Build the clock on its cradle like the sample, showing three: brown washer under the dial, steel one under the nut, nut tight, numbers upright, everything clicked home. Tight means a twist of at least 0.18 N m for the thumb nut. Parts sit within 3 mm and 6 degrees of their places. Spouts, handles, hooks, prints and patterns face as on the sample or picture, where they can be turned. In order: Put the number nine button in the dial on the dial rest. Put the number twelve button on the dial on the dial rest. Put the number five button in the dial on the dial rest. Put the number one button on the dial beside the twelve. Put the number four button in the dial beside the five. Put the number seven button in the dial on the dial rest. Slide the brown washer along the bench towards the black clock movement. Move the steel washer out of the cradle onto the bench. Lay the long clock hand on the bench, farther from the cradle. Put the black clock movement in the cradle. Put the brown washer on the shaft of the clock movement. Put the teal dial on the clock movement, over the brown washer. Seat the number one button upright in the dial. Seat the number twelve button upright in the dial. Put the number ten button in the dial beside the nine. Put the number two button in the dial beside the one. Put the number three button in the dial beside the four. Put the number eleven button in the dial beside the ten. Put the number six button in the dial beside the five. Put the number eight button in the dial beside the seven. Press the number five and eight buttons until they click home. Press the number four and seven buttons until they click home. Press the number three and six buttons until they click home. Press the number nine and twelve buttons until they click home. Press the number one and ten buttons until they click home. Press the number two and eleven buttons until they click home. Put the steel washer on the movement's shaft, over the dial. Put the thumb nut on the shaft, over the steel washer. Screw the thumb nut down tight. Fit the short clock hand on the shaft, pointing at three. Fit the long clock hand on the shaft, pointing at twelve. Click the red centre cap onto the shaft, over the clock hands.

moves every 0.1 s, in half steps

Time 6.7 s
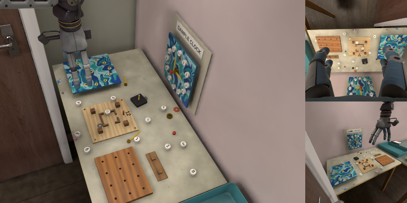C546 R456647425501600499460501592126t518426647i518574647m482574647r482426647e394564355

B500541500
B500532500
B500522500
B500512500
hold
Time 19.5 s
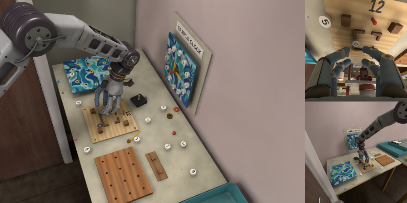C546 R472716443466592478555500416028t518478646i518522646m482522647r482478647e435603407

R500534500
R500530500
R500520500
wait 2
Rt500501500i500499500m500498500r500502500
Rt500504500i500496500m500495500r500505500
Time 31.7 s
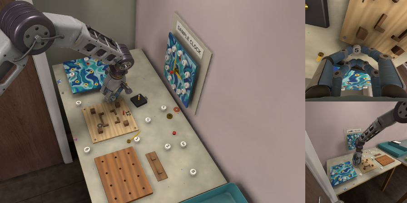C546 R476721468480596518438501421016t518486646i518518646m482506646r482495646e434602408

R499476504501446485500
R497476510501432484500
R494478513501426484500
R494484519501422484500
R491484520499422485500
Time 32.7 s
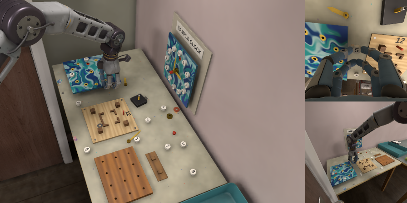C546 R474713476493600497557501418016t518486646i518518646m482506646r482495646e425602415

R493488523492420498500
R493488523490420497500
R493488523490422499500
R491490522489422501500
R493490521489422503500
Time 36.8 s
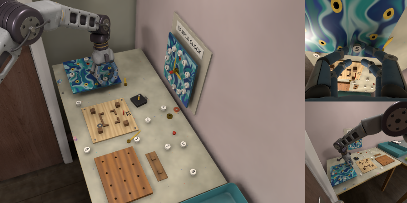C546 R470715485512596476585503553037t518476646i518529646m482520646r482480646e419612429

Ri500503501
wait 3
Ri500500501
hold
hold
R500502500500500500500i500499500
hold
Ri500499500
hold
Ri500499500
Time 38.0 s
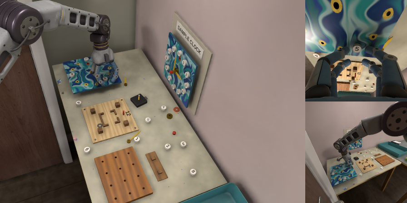C546 R470715485512596476585503553036t518477646i518529647m482523646r482478646e418612429

hold
Ri500499500
R500500500
R501490498
R504480493502498501500
R519478468502496501500
R535486438504494501500i500499500
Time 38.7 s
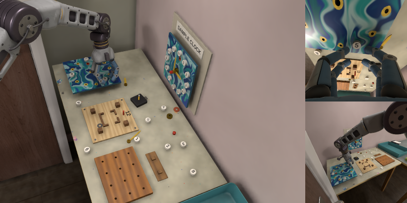C546 R471712483512597477584503554035t518477646i518529647m482523646r482478646e419609426

R550496409503492503500i500498500
R557502395503492503500i500497500
R562506388503490503500i500497500
R562504386506490502500i500497500
R563504384506490502500i500497500
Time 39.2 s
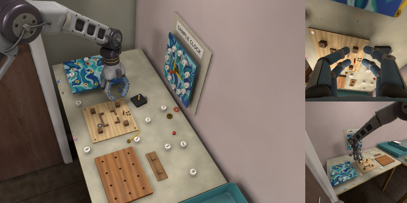C546 R485712458511598481579502561032t518477646i518525647m482523646r482478646e425599411

R563506384506490502500
R564506386506488502500i500498500
R562506386505488504500
R562504386503490503500
R562506388504490501500
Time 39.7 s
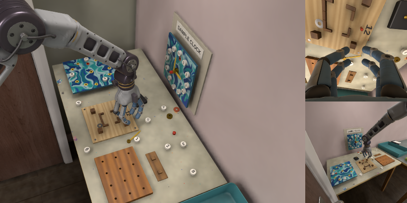C546 R500714429510599487573501568029t518477646i518523647m482523646r482478646e434593395

R555508400504492501500
R546510416504492501500
R530514447
R516518471
R505514491
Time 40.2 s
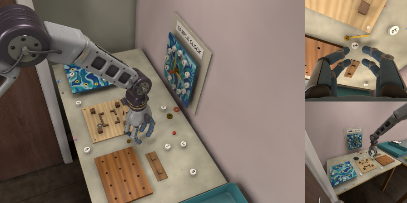C546 R510717411510599490570500572029t518477646i518522647m482523646r482478646e440593385

hold
R500500500
hold
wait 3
R500512500
R498526499
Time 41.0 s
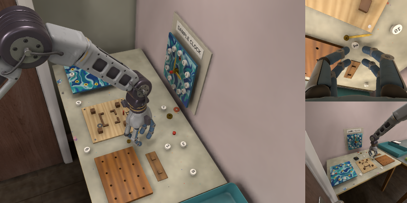C546 R510719410510599490570500572029t518477646i518522647m482523646r482478646e440594385

R498534499
R500528500t500501500i500498500m500499500r500501500
R500520500t500504500i500495500m500496500r500504500
hold
R500502500t500504500i500495500m500496500r500504500
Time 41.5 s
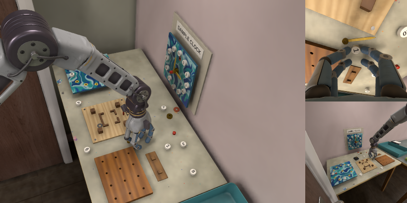C546 R510724410510599490570500572021t518481646i518518647m482519646r482481646e443597387

Rt500504500i500496500m500496500r500504500
Rt500504500i500495500m500496500r500504500
Rt500499500i500500499m500496500r500504500
Ri500500499m500496500r500504500
Rm500496500r500504500
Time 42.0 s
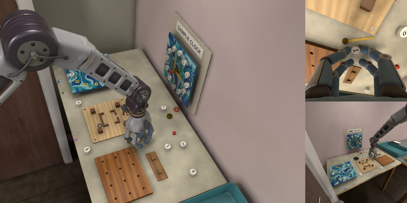C546 R510724410510599490570500572021t518481647i518518646m482514646r482487646e443597387

Rm500496500r500504500
Rm500496500r500504500
Ri500501500m500496500r500505500
Rm500496500r500505500
Rm500495500r500505500
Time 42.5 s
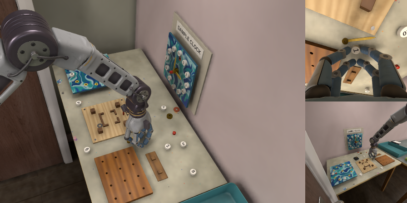C546 R510724410510599490570500572021t518481646i518518646m482509646r482492647e443597387

Rm500495500
Rt500503499i500496499m500496498r500504498
Rt500508498i500489497m500490495r500510495
Rt500502500i500498500m500497499r500503499
Rt500502499i500497499m500495498r500505498
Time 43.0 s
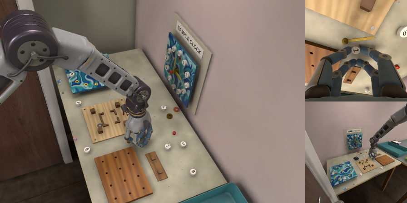C546 R510724410510599490570500572019t518482646i518517646m482507647r482494647e443597387

Rt500506497i500491496m500489495r500511495
Rt500511495i500484493m500483491r500517491
Rt500510496i500485494
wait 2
R500488500500498500500
R499474504500494500500
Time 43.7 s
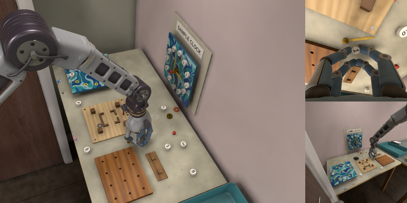C546 R510724410510599490569500572016t518483645i518516645m482506646r482495646e442597386

R488458523500488500500
R476454549502484501500
R460462584502480501500
R451480606499476502500
R444490621499474502500
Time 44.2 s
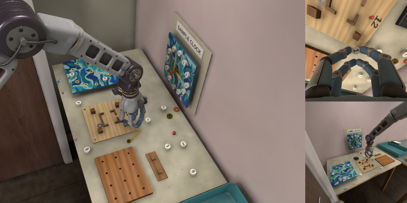C546 R502715428511599492556501583016t518483645i518516645m482506646r482495646e435592392

R443490623502472501500
R442490622502472501500
R442492622500470500500
R442492620500470500500
R444492621502468501500
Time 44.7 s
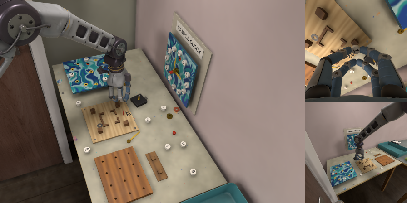C546 R488712459512599495534500594016t518483645i518516645m482506646r482495646e427595406

R444490621502470501500
R443492623502470501500
R442490622502470501500
R442490620500470500500
R444490621500470500500
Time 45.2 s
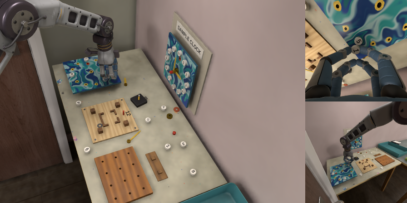C546 R475710487513599498511500599016t518483645i518516645m482506646r482495646e420602420

R443492623500470500500
R444492621501472498500
R445490619501474498500
R450494608503478499500
R458500591502482501500
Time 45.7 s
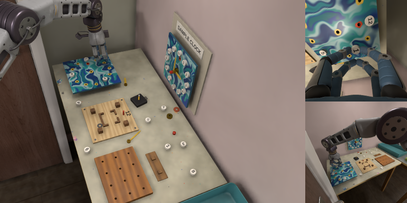C546 R461708519514599502486500599016t518483645i518516645m482506646r482495646e413617435

R470508562502488501500
R484516535500492500500
R496512513501496498500
hold
hold
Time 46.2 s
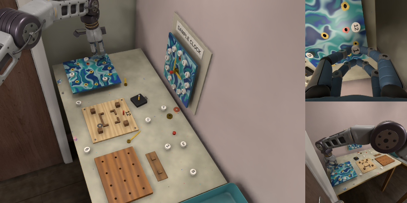C546 R458710525514599502481500598016t518483645i518516645m482506646r482495646e411626440

hold
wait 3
R498502499
R496506499500498500500
R496508499499498497500
R498510499
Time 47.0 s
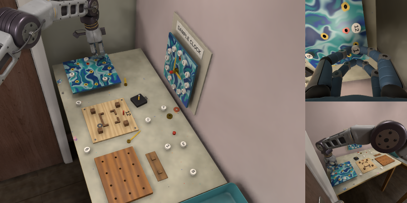C546 R458711525515599502480501598016t518483645i518516645m482506646r482495646e411625440

R500512500
R500514500
R500512500
R500512500
R500512500
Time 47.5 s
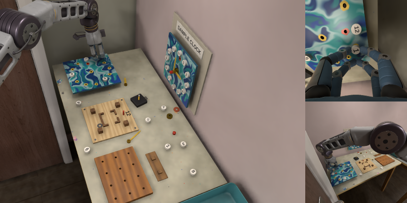C546 R457714525515599502480501598016t518483645i518516645m482506646r482495646e411626441

R500512500
R500508500t500505499i500493498m500492497r500508497
R500506500t500501500i500499500m500499500r500501500
Rt500499500i500501500m500501500r500499500
R500502500
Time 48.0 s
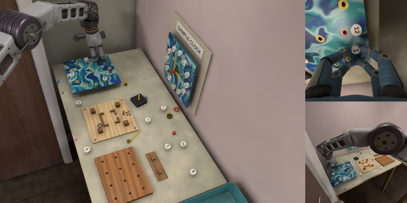C546 R457716525515599502480501598018t518482646i518517646m482507647r482494647e411627441

Rt500499499i500501499m500501499r500499499
Rt500499500
Rt500495500i500505500m500505500r500495500
Rt500493501i500507501m500510501r500490501
Ri500506501m500513501r500487501
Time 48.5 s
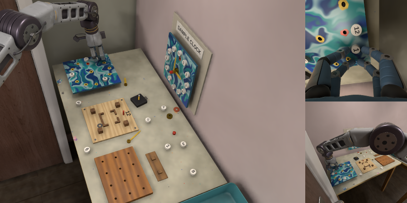C546 R457716525515599502480501598025t518478646i518520645m482510646r482491646e411627441

Rt500498500i500503501r500489500
Ri500500501m500506500
Rt500502501m500503500
Rt500502500
Rt500502500
Ri500501500
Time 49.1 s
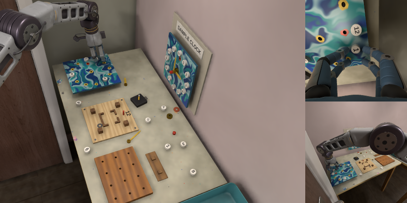C546 R457716525515599502480501598031t518477646i518524647m482522647r482478646e411627441

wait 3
R501490498501506503500
R502478492501516503500
R514470469501534503500i500499500
R525474443503550505500
R526482420504566508500
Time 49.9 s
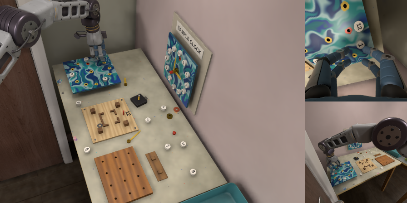C546 R460711519513599501501499600030t518477646i518523647m482522647r482478646e412621438

R514490412502574507500i500499500
R496498408500576506500
R481502410501576504500
R471506413501578504500
R471508415499578504500
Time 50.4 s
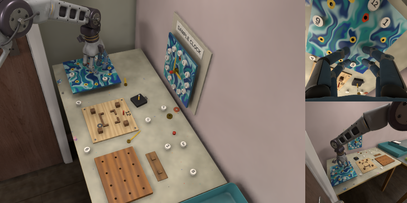C546 R458711497508600496561498579029t518477646i518523647m482522647r482478646e413605426

R471508415497578503500
R468508416497578503500
R467508414495578503500
R468508412495578503500
R467508407494576500500
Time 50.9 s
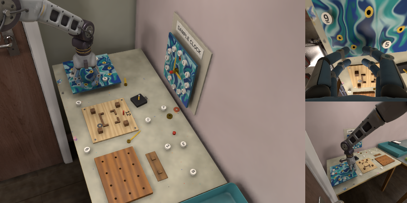C546 R450713476501600491597501523029t518477646i518523647m482522647r482478646e410593417

R466510405492576499500
R466512409492570499500
R471514421494560500500
R482518446496538499500
R491520470
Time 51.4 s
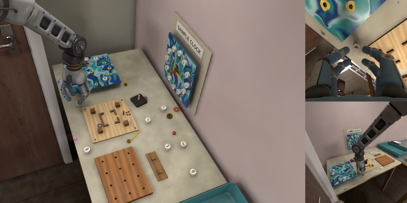C546 R442716455496599488595500470029t518477646i518523647m482522647r482478646e409586408

R497514491
hold
hold
R500500500
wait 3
R502512501
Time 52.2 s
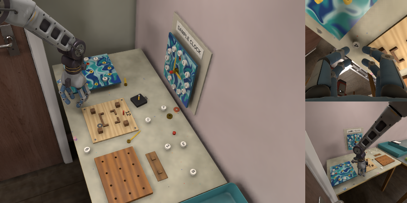C546 R442718454496599487595500469029t518477646i518523647m482522647r482478646e409586409

R502524501
R502532501
R500528500t500501500i500498500m500498500r500501500
R500520500t500504500i500495500m500494500r500504500
R500510500t500504500
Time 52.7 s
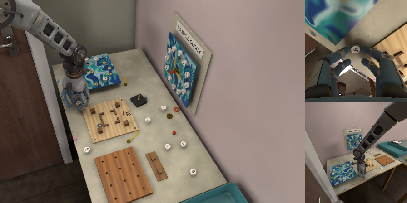C546 R442724454496599487595500469026t518478646i518521647m482520647r482479646e411589412

Rt500504500i500495500m500494500r500504500
Rt500504500i500495500r500504500
Rt500504500i500495500m500494500r500504500
Rt500499500i500500499m500494500r500504500
Ri500500499m500494500r500505500
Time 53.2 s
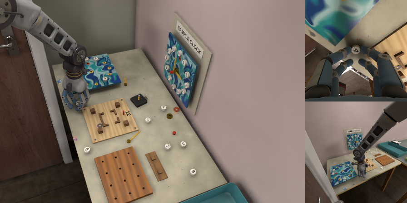C546 R442724454496599487595500469019t518482647i518517647m482513647r482484646e411590412

Rm500494499
Rm500494500r500505500
Rm500495500r500505500
Rr500505500
Rr500505500
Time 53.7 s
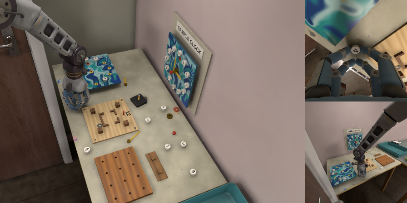C546 R442724454496599487595500469021t518480647i518518646m482505647r482491647e411590412

Rt500501500i500499500m500497499r500502499
Rt500506498i500492497m500491495r500508496
Rt500510496i500486495m500485492r500513493
Rt500512496i500483494m500482491r500516492
hold
Ri500485494
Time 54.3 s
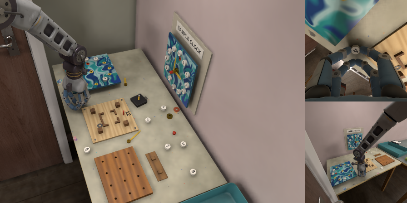C546 R442724454496599487595500469017t518483646i518515646m482503646r482493646e411590412

hold
hold
R500490500500492500500
R500476500501482503500
R501458503503464503500
R506448508507448504500
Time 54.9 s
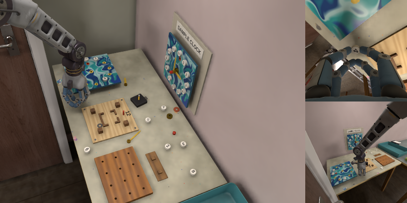C546 R442719454497599488599502486017t518483646i518515646m482503646r482493646e410587410

R512448521507434504500
R523460533507428504500
R531478546508424502500
R535488553510424503500
R538494557508422502500
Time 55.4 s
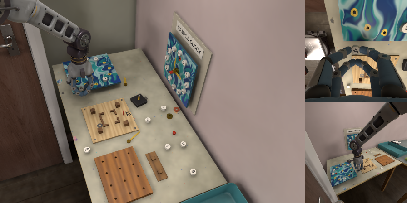C546 R449711464499600493588504547017t518483646i518515646m482503646r482493646e409586408

R538494557508422502500
R537494554506422500500
R537494554507424498500
R535494553507424498500
R535496553505424497500
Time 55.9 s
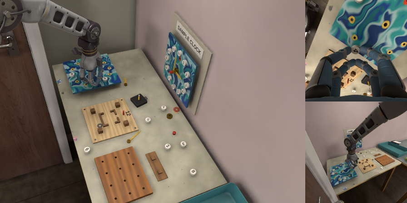C546 R457710477502600498546501589017t518483646i518515646m482503646r482493646e413593414

R537494554506422496500
R537494554504422495500
R538492557504422495500
R538494559504422495500
R542494560504424493500
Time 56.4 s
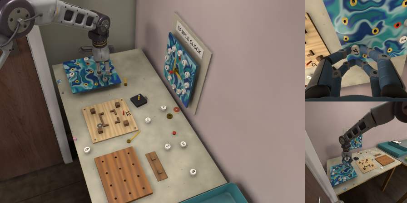C546 R468708492505600504474497597017t518483646i518515646m482503646r482493646e417601420

R542494560502424492500
R538498557502428492500
R533504548502436492500
R523510533502454492500
R513514519502470494500
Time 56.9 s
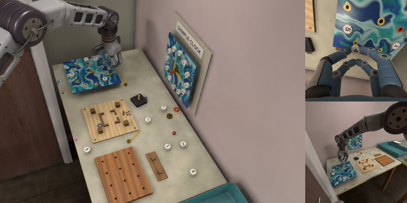C546 R476709504508599508429499571017t518483646i518515646m482503646r482493646e422611426

R504510508
R501506503
R500502500500500500500
hold
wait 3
R498500499500498500500
